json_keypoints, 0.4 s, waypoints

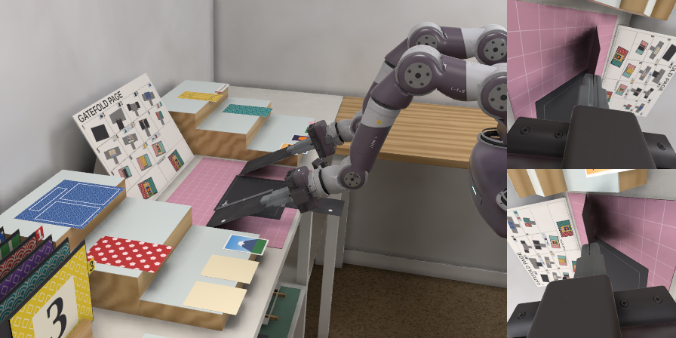R 628 -181 78, 89 0 -46, -46 0 -89, 0. L 628 151 77, 89 0 -46, 46 0 89, 0. Base. Camera 379 1340 713, 21 -89 -41, -97 -24 2
{"right": {"points": [521.4, -181.8, 133.9, 632.4, -181.5, 87.2, 623.1, -181.4, 69.4]}, "left": {"points": [521.2, 151.2, 132.3, 632.4, 150.9, 86.1, 623.3, 151.0, 68.3]}, "base": [0.0, 0.0, 0.000]}

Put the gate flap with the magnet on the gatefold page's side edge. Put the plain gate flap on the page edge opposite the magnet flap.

{"right": {"points": [520.7, -181.9, 128.9, 631.7, -181.7, 82.2, 622.4, -181.6, 64.5]}, "left": {"points": [520.3, 151.8, 128.6, 631.7, 151.1, 82.7, 622.5, 151.3, 64.9]}, "base": [-0.5, 0.0, 0.000]}
